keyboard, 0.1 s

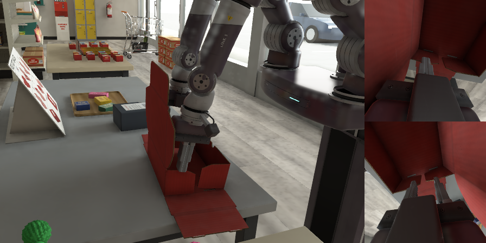R -13 378 983, -12 99 -4, -98 -13 -17, 45. L 15 387 734, -18 98 -5, 95 18 26, 0. Base. Camera 472, 1 34 94, 100 -4 0

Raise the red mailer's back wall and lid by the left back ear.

R> a3 f2 s1
